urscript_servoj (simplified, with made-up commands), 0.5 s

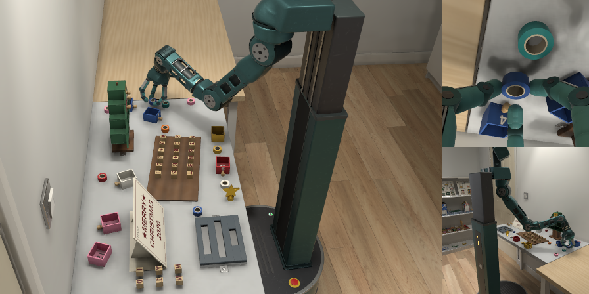R joints 49 30 82 -15 -81 -121, 442 -391 35, 34 10 -93, 20 96 18, 30, tips 0 -25 152, 23 13 151, -16 9 149. Torso joints 622. Base. Camera 509 1327 1228, -16 -75 -64, -98 18 4
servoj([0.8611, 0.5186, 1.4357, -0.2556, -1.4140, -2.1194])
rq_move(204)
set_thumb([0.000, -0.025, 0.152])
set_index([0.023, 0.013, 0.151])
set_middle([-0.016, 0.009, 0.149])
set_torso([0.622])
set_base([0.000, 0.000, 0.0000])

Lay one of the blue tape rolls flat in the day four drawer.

servoj([0.8137, 0.7576, 1.2608, -0.1497, -1.4431, -2.3138])
rq_move(229)
set_thumb([0.000, -0.021, 0.150])
set_index([0.017, 0.009, 0.149])
set_base([0.000, 0.000, 0.0001])
